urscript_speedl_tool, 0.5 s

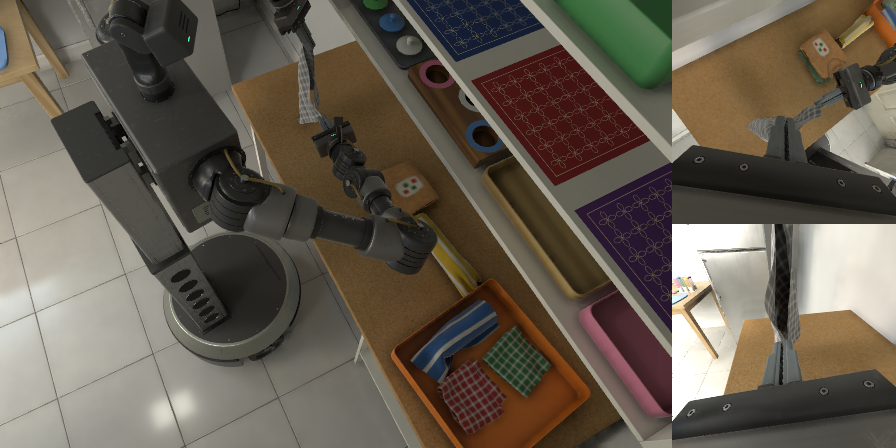R -8 1154 892, -33 29 90, 90 -18 39, 2. L -46 1005 1029, 44 87 -23, -34 -7 -94, 2. Base. Camera 2175, 2 90 44, 100 -2 0

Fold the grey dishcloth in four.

speedl(in_tool([0.037, 0.070, -0.041, -0.25, -0.49, -0.20]), a=5) # right
rq_move(255) # right
speedl(in_tool([-0.013, -0.055, 0.020, 0.08, 0.23, -0.53]), a=5) # left
rq_move(243) # left
set_base([0.000, 0.000, 0.000])
